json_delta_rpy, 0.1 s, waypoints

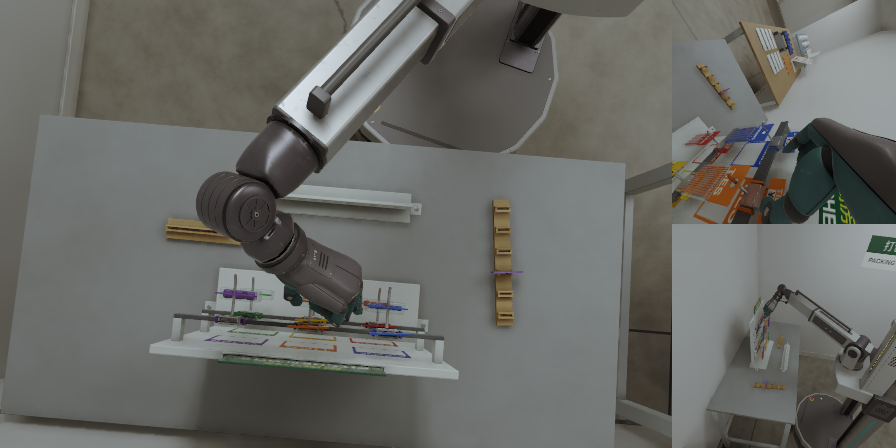R 732 -94 1180, 51 10 -85, -20 98 0, 41, tips 15 7 122, 15 88 122, 6 36 86, -8 31 78, -18 32 70. Base. Camera 714 -91 2066, -9 -3 -99, -34 94 0

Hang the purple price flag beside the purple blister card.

{"arm": {"position": {"x": -15.2, "y": 22.8, "z": -2.8}, "rotation": {"roll": -0.8, "pitch": 1.2, "yaw": -8.8}, "grip": 0.43, "thumb": {"thumb_x": -0.2, "thumb_y": -0.5, "thumb_z": 0.1}, "index": {"index_x": 0.1, "index_y": -0.6, "index_z": 0.0}, "middle": {"middle_x": 0.0, "middle_y": 0.1, "middle_z": 0.1}, "ring": {"ring_x": 0.0, "ring_y": -0.1, "ring_z": -0.6}, "little": {"little_x": 0.4, "little_y": 0.7, "little_z": 0.1}}, "base": {"forward": 0.2, "left": 1.0, "turn_left": 0.0}}
